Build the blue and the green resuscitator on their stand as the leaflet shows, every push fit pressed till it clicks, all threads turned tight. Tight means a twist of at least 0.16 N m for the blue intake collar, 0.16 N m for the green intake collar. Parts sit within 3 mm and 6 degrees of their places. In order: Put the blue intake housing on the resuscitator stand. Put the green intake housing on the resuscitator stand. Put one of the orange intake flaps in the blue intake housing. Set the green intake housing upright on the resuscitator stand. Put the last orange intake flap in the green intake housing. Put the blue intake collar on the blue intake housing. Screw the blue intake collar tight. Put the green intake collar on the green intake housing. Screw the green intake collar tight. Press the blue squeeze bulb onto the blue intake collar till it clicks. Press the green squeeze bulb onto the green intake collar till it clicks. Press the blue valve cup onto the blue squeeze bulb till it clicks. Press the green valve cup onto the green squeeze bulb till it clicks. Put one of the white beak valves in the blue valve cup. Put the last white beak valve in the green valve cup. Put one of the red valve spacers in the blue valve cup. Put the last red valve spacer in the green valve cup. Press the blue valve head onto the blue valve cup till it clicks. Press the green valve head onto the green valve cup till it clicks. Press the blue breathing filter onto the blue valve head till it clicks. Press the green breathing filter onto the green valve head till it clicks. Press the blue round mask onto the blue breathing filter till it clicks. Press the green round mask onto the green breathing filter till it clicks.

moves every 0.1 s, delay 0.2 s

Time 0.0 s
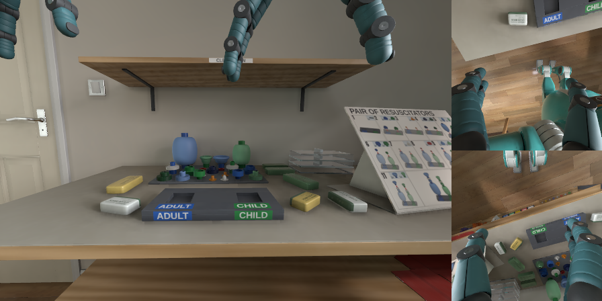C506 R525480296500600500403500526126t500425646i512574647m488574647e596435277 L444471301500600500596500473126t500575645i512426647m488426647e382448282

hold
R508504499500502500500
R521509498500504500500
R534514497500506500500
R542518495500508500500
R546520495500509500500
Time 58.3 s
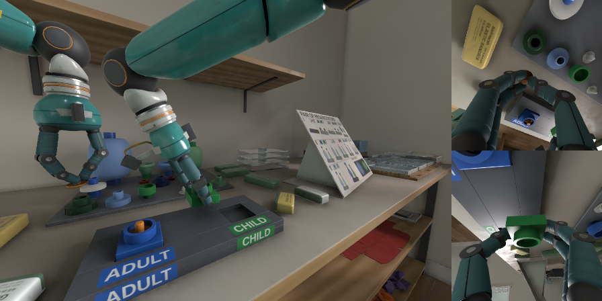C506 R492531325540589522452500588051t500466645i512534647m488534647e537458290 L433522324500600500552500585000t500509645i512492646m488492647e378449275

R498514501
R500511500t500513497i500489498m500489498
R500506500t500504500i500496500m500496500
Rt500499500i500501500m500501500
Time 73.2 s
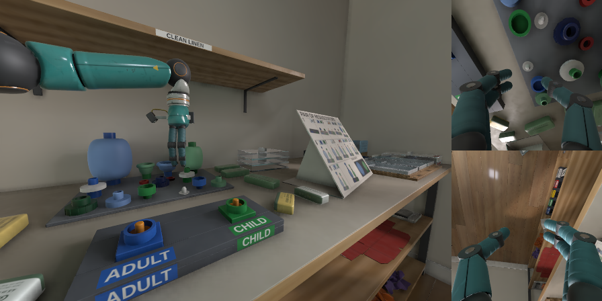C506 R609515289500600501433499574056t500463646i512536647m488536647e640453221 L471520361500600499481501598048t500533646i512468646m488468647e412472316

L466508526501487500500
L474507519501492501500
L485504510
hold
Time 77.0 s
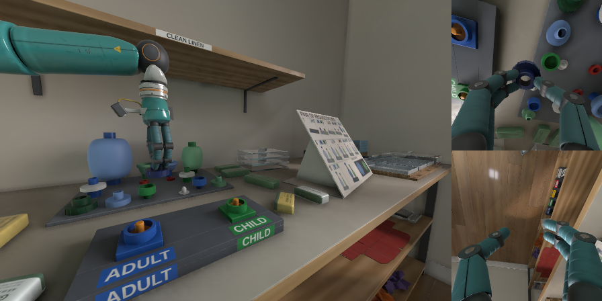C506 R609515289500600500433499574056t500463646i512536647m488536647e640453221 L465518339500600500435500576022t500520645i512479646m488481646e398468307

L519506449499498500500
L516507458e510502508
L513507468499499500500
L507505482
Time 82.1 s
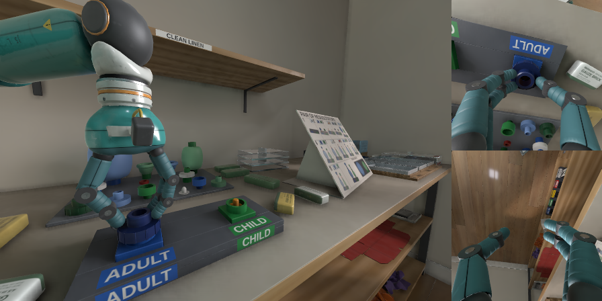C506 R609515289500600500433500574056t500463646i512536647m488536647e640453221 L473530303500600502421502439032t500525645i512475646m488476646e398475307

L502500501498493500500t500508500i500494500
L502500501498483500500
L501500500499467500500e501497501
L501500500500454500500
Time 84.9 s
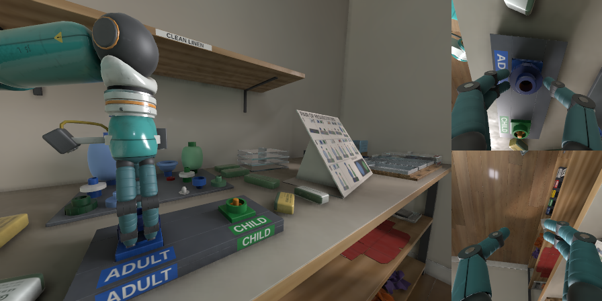C506 R609515289500600501433499574056t500463646i512536647m488536647e640453221 L474533304500600499441501581054t500536646i512465646m488465646e399475308

L500501500500526500500t500495500i500505500m500505500
L500501500500545500500t500498500i500501500m500501500
L500500500500552500500t500492498i500506499m500505499
L500501500500553500500t500485496i500511498m500510498
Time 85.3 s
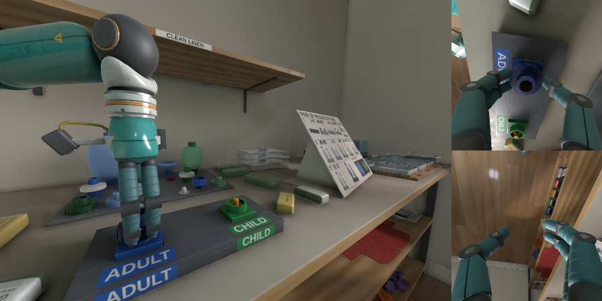C506 R609515289500600500433499574056t500463646i512536647m488536647e640453221 L474533304500600500452500588048t500533646i512468647m488469647e399475308

L500501500500553500500t500483495i500513497m500513497e500498500
L500500500500552500500t500483496i500514497m500514497
L500500500500552500500
L500501500500553500500i500514497
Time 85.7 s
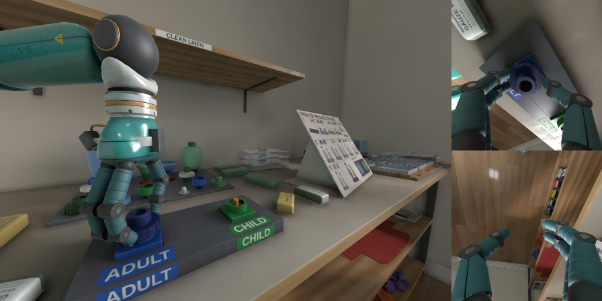C506 R609515289500600500433499574056t500463646i512536647m488536647e640453221 L474533304500600499530500595045t500531645i512468647m488469646e399475308

L500500500500553500500
L500500500501553500500e500498500
L500501500501553500500
L500500500500553500500
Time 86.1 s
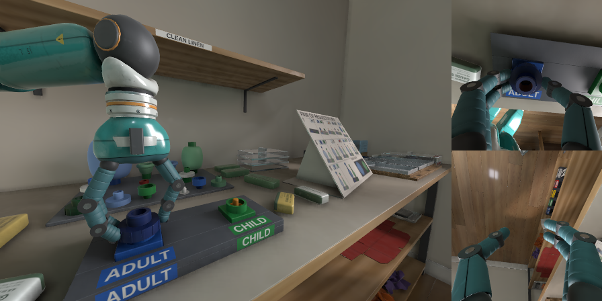C506 R609515289500600500433499574056t500463646i512536647m488536647e640453221 L474533304500600499589500545045t500531645i512468646m488469646e399476308

L500500500500552500500
L500501501500552500500e500498500
L500501501500553500500
L500500501500553500500
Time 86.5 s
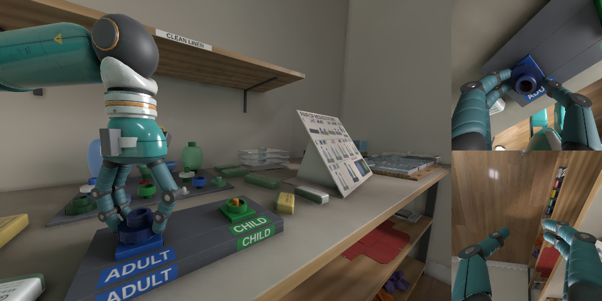C506 R609515289500600500433500574056t500463646i512536647m488536647e640453221 L474533303500600500595500467045t500531645i512468646m488469646e399475308

L500500501500553500500
L500501501500553500500
L500501500501553500500e501498500
L500500500501552500500
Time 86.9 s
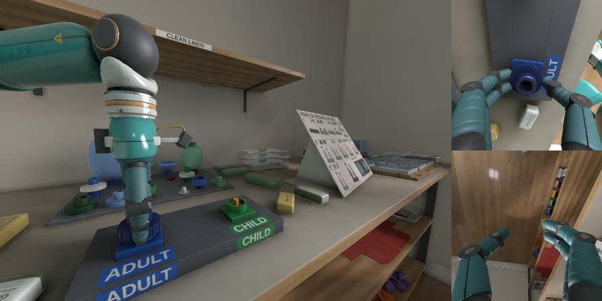C506 R609515289500600500433499574056t500463646i512536647m488536647e640453221 L474533303500600499542499409045t500532645i512469646m488470646e399475308

R500500500 L500500501500552500500
L500500501500553500500t500489497i500509498m500508498
L500500501500553500500t500497500i500502500m500502500
L500501500500546500500t500501500i500499500m500499500e501498500
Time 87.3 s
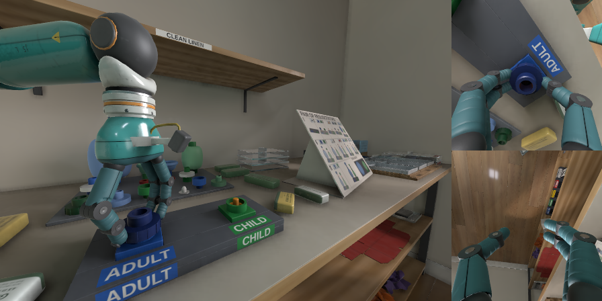C506 R609515289500600500433499574056t500463646i512536647m488536647e640453221 L474533304500600500464500407045t500532645i512469646m488470646e399475308

Re499497501 L501500500500526500500t500502500i500497500m500497500
L500500500500508500500t500503500i500496500m500496500
Lt500504500i500495500m500495500
Lt500504500
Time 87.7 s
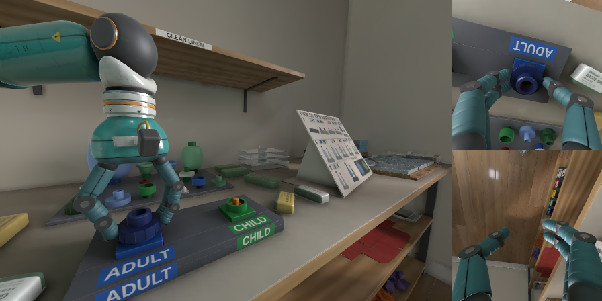C506 R609515289500600500433500574056t500463646i512536647m488536647e640453221 L474533304501600500422500438050t500535646i512467647m488468646e399474308

Lm500497500
L500500500500498500500t500501500
L500500500500492500500
L500500500500480500500m500499500
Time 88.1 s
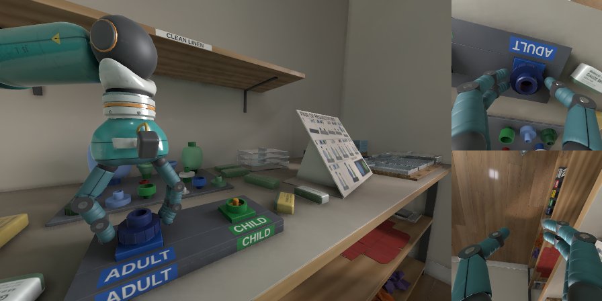C506 R609515289500600500433500574056t500463646i512536647m488536647e640452221 L474533304501600500422500438058t500539646i512463647m488464646e399474308

L501500500500464500500
L501500499500453500500
L500500500500449500500
L500500500500449500500
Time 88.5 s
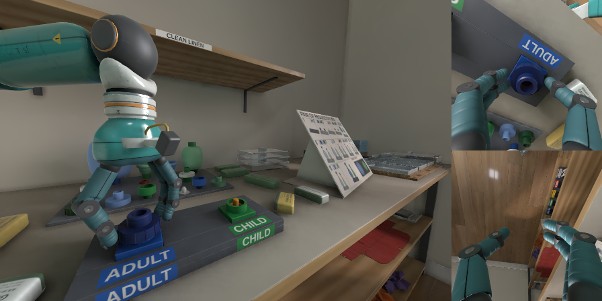C506 R609515289500600500433500574056t500463646i512536647m488536647e640452221 L474533304500600500453500412058t500539646i512463647m488463646e399475308

L500500500500449500500e502498501
L501500500500449500500
L500500500500448500500
L500500500500448500500
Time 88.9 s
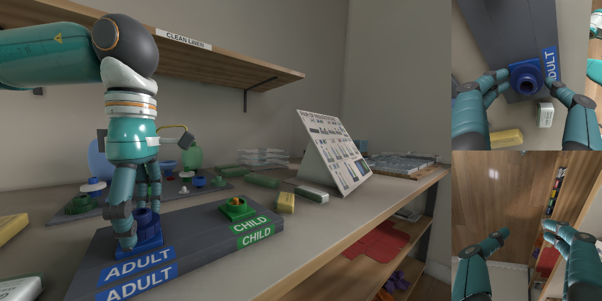C506 R609515289500600500433500574056t500463646i512536647m488536647e640452221 L474533304500600500528500404058t500539646i512463647m488463646e399474308

L500500500500449500500
L501500500500449500500e499498500
L500500500500448500500
L500500500500448500500
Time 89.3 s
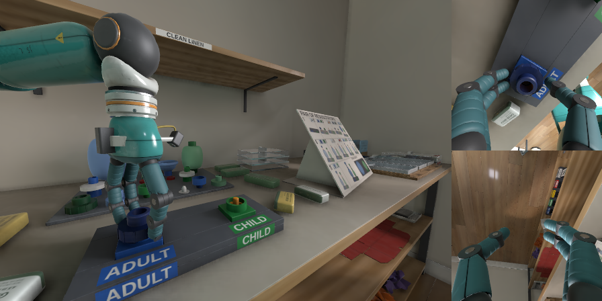C506 R609515289500600500433500574056t500463646i512536647m488536647e640452221 L474533304500600499588500452058t500539646i512463647m488463646e400475309

L500501500500449500500
L500500501501449500500
L500499501501448500500e498497500
L500499500500448500500
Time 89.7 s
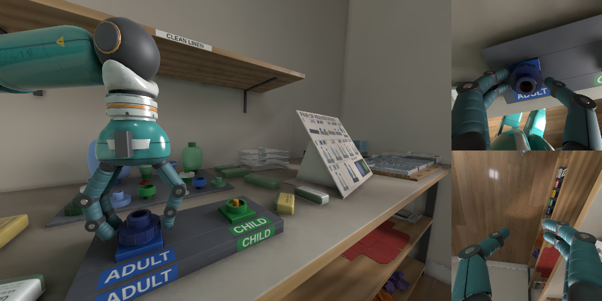C506 R609516289500600500433500574056t500463646i512536647m488536647e640452221 L474534304500600499596500528058t500539646i512463647m488463646e400476308

L500500500500449500500
L500500500500449500500
L499500500500448499500
L499500500500448499500e498497498
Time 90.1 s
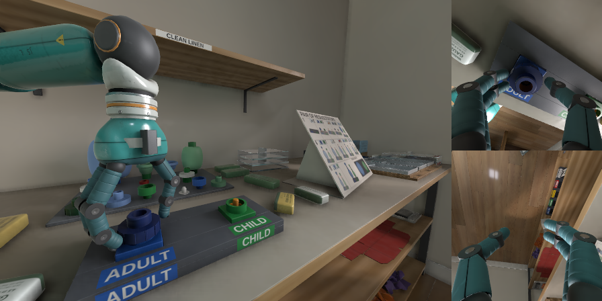C506 R609515289500600500433500574056t500463646i512536647m488536647e640452221 L474533304500600500548500588058t500539646i512463647m488463646e399475308

L500500500500449500500
L500500500500449500500t500495500i500505500m500505500
L500500500500449500500
L500500500500458500500t500495500i500505500m500505500
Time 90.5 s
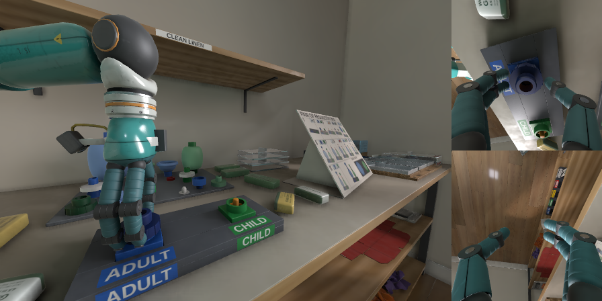C506 R609515289500600500433500574056t500463646i512536647m488536647e640452221 L474533304500600500472500596058t500538646i512463647m488463646e399475308

L500500500500479500500t500495500i500505500m500505500
L500500500500505500500t500495500i500505500m500505500e500496500
L500500500500530500500t500499500i500501500m500501500
L500500500500547500500t500494498i500505499m500504499
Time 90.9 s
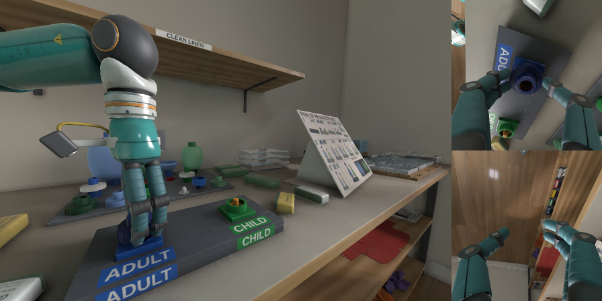C506 R609515289500600500433500574056t500463646i512536647m488536647e640452221 L474533304500600500432500573048t500533646i512468647m488468647e399476308

L500501500500552500500t500487497i500510498m500508498
L500501500500552500500t500482495i500514497m500512497
L500500500500553501500e500498501
L500500500500553501500i500515497m500513498
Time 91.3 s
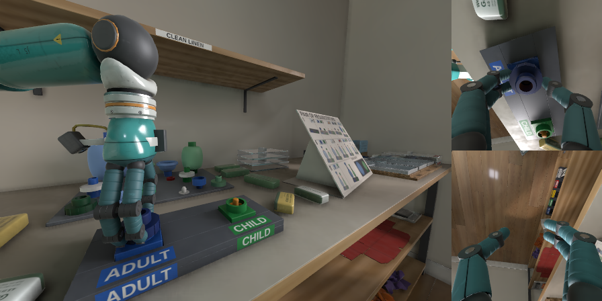C506 R609515289500600500433500574056t500463646i512536647m488536647e640452221 L474533304501600500494500600046t500532645i512468647m488469646e399475308

L500500500500553500500
L500501500500553500500
L500500500500553500500
L500500500500553500500e500498500
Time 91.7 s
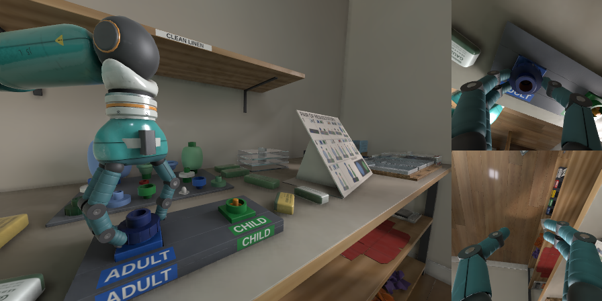C506 R609515289500600500433500574056t500463646i512536647m488536647e640452221 L474533304500600499568500574045t500531645i512468647m488470646e399475308

L500500501500552500500
L500500500500552500500
L500501500500553500500
L500501500500553500500e499498500
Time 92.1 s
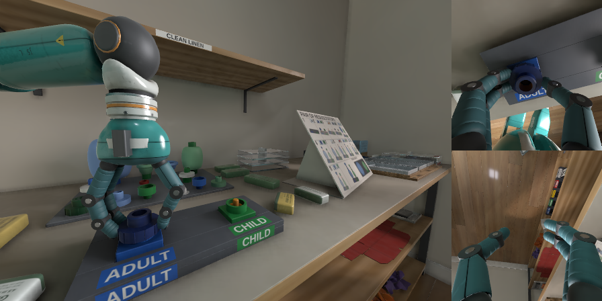C506 R609515289500600500433500574056t500463646i512536647m488536647e640452221 L474533304500600499600500503045t500531645i512468647m488470647e399475308

L500500500501553500500
L500500500500553500500
L500500500500553500500
L500500500500552500500
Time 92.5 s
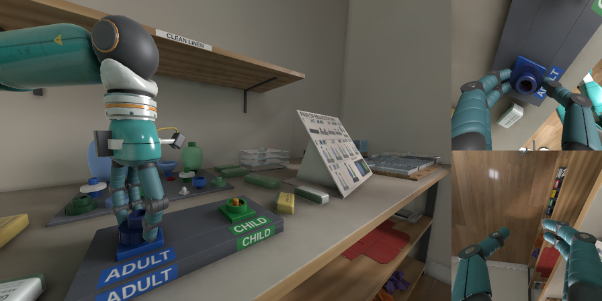C506 R609515289500600500433500574056t500463646i512536647m488536647e640452221 L474534303500600500571500430045t500531645i512468647m488470647e399475308

L500500500500552500500e500498500
L500500500500553500500
L500500500500553500500
L500500500500553500500t500491498i500508498m500507498
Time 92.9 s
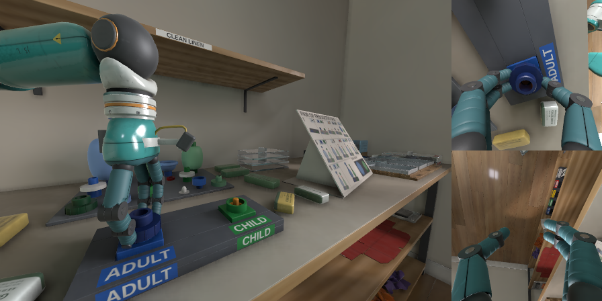C506 R609515289500600500433500574056t500463646i512536647m488536647e640452221 L474533304500600500499500400045t500531645i512468647m488470647e399475308

L500501501500553500500t500499500i500501500m500501500e499498499
L500500500500543500500t500501500i500499500m500499500
L500500500500521500500t500502500i500497500m500497500
L500500500500506500500t500503500i500496500m500496500
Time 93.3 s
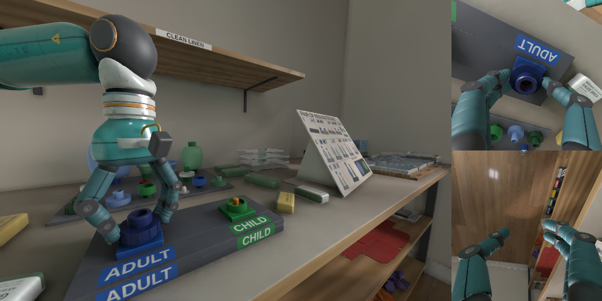C506 R609515289500600501433499574056t500463646i512536647m488536647e640452221 L474533304501600500429500430047t500533645i512468647m488469647e399475308

Lt500505500i500495500m500494500
L500500500i500497500
Li500498500
L500500500500496500500
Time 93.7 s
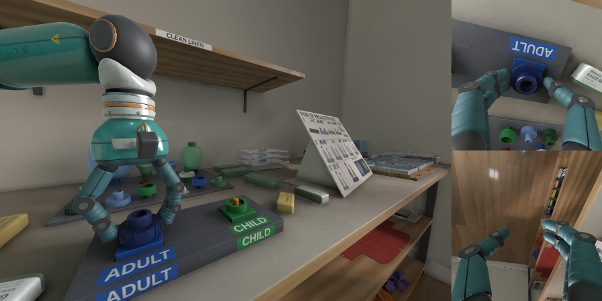C506 R609515289500600500433500574056t500463646i512536647m488536647e640452221 L474533304501600500421501439056t500537645i512464647m488464647e399474308

L500500500500490500500
L500500500500477500500
L500500500500461500500
L500501500500452500500
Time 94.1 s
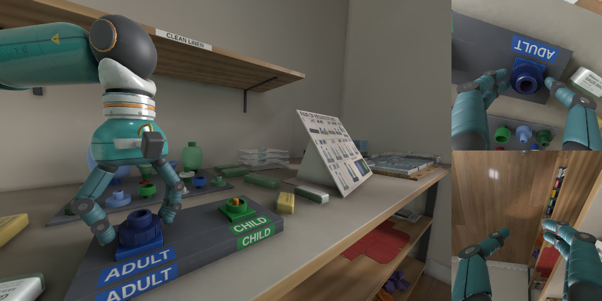C506 R609515289500600500433500574056t500463646i512536647m488536647e640452221 L474533304501600500429501430059t500539645i512463647m488463647e399475308

L501501500500449500500e500498501
L501500500500448500500
L500499500500448500500
L500500500500449500500
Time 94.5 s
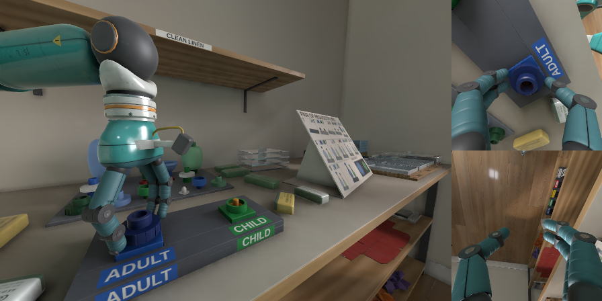C506 R609515289500600501433499574056t500463646i512536647m488536647e640452221 L474534304500600500494500400059t500539645i512463647m488463647e399475308

L500500500500449499500
L500500500500449499500e499498499
L500500500500448500500
L501500500500448500500
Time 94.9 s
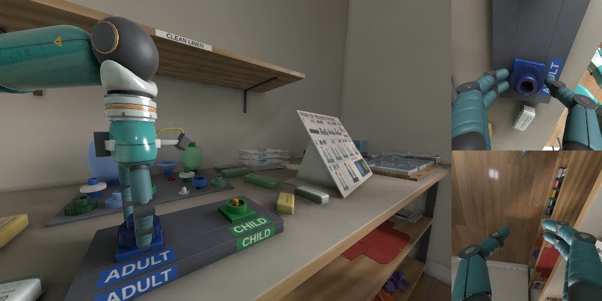C506 R609515289500600500433500574056t500463646i512536647m488536647e640452221 L474534304500600500566500425059t500539645i512463647m488463647e399476308

L500500500500449500500
L500500501500449500500
L500500501500448500500e499498500
L500500500500448500500
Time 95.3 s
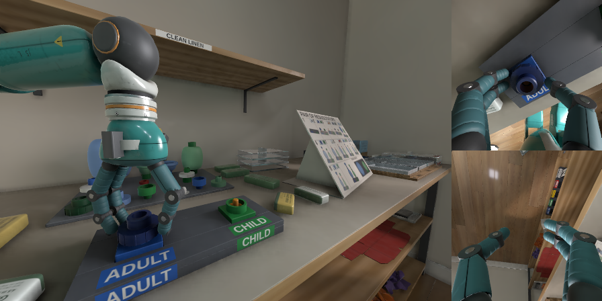C506 R609515289500600500433500574056t500463646i512536647m488536647e640452221 L474534304500600500600500493059t500539645i512463647m488463647e399476308

L500500500500449500500
L500500500500449500500
L500499501500449500500e499498500
L500500500500449500500
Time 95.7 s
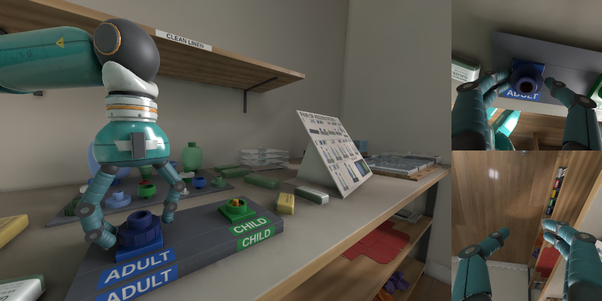C506 R609515289500600500433500574056t500463646i512536647m488536647e640452221 L474534304500600499575501566059t500539645i512463647m488463647e399476308

L500500500500448500500
L500500500500448500500
L499500500500449500500t500499500i500501500m500501500e498498499
L499500500500449500500t500495500i500505500m500505500
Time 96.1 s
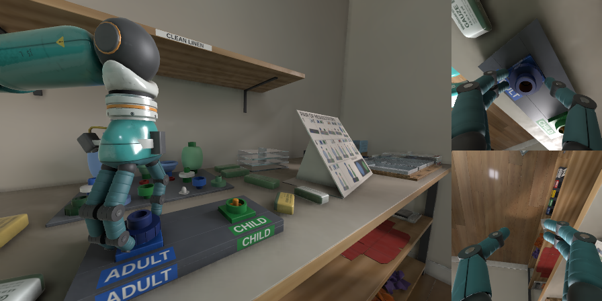C506 R609515289500600500433500574056t500463646i512536647m488536647e640452221 L474534304500600499506501600059t500539645i512463647m488463647e399476308

L500500500500449500500
L500500500500462500500t500495500i500505500m500505500
L500500500500483500500t500495500i500505500m500505500
L500500500500510500500t500495500i500505500m500505500
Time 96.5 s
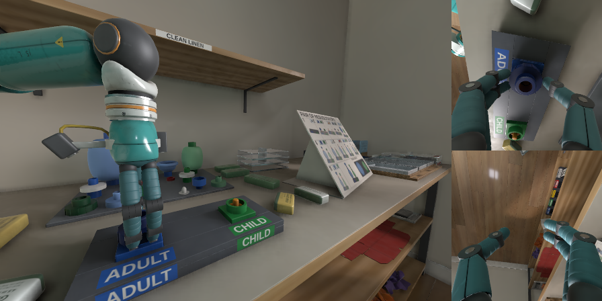C506 R609515289500600500433500574056t500463646i512536647m488536647e640452221 L474534304500600499436501577051t500535645i512466647m488466647e399476308

L500500500500535500500t500499500i500501500m500501500e499497500
L500500500500549500500t500492499i500506499m500505499
L501500500500552500500t500486496i500511497m500510497
L501501500500553500500t500483495i500514497m500513497
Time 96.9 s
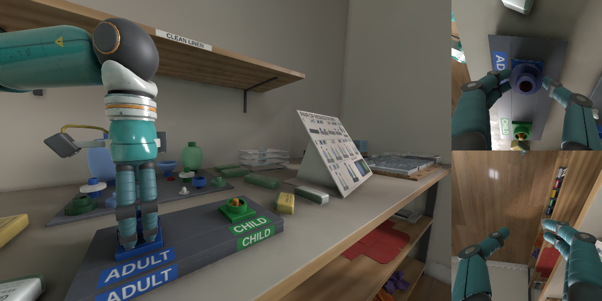C506 R609515289500600500433500574056t500463646i512536647m488536647e640452221 L474534304500600499459501591048t500533646i512467647m488468647e399475308

L500501500500553500500
L500500500500553500500t500483495i500515496m500513497e499497500
L500500500500553500500i500515497
L500500500500553500500
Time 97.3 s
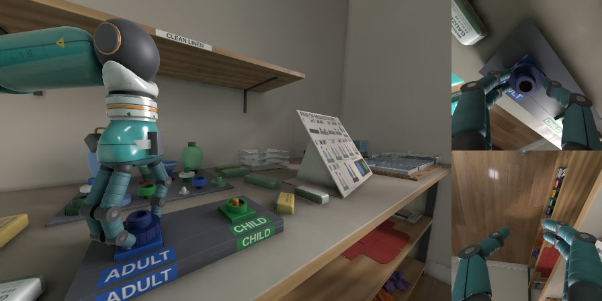C506 R609515289500600500433500574056t500463646i512536647m488536647e640452221 L474534304500600499537501593045t500531645i512468647m488469646e399476308

L500500500500552500500
L500500500500552500500
L500500500500553500500e499497500
L500500500501553500500
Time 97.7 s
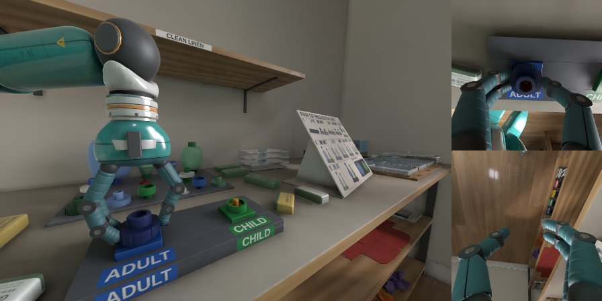C506 R609515289500600500433500574056t500463646i512536647m488536647e640452221 L474534304500600499592500538045t500531645i512468647m488469646e399476308

L500501500501553500500
L499501500500553500500
L499500501500553500500
L500500501500552500500
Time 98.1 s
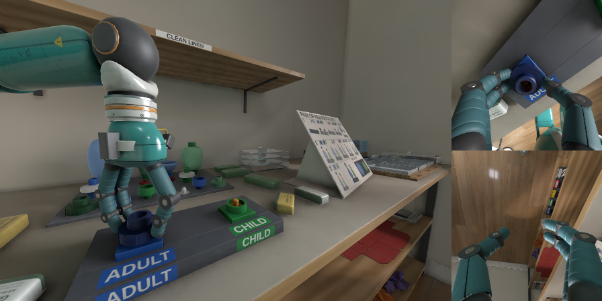C506 R609515289500600500433500574056t500463646i512536647m488536647e640452221 L474534303500600500591500459045t500531645i512468647m488469646e400476308

L500500501500552501500e500497501
L500500501500553501500
L500500500500553500500
L500500500500553500500
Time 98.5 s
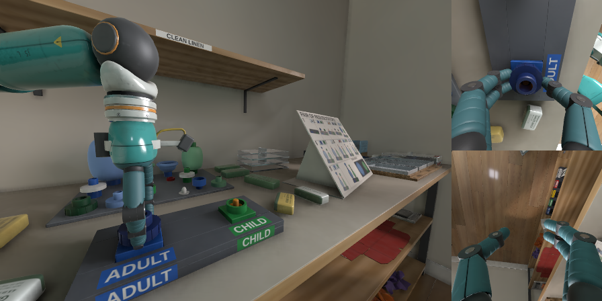C506 R609515289500600501433500574056t500463646i512536647m488536647e640452221 L474534304500600500535500406045t500531645i512469647m488470646e399476308

L500500500500553500500
L500500500500553500500e500497500
L500500500500552500500
L500500500500539500500
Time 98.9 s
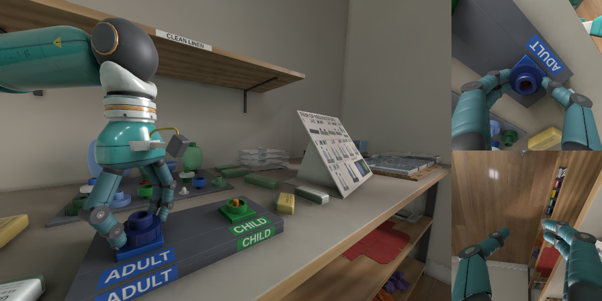C506 R609515289500600500433500574056t500463646i512536647m488536647e640452221 L474534304500600500456500410045t500531645i512469647m488470646e399476308

L500500500500518500500
L501500500
hold
hold
